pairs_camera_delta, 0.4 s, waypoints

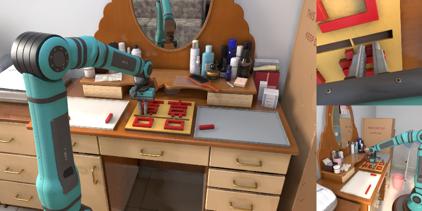R -72 30 1337, 2 88 48, -98 -7 17, 13. Camera 696, -2 -88 -48

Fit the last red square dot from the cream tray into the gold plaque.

position x=+0 y=+1 z=+1 rotation rx=-0.1 ry=+0.0 rz=+0.0 grip=+10
